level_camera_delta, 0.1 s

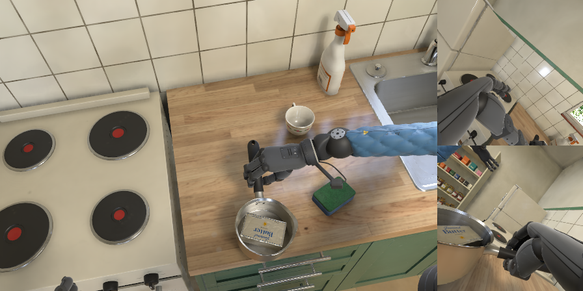R 46 799 454, -56 82 -8, -82 -57 -7, 10, tips 15 33 122, 25 59 123, 6 60 123, -13 43 59. L -197 525 103, 54 22 81, 84 -9 -53, 96, tips 17 13 122, 29 -106 124, 6 -107 125, -18 -107 121. Camera 894, -5 81 58, 100 6 0

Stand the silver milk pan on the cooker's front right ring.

R500485500497500500490t506526489i499492497m500490495r500499499 L500500500
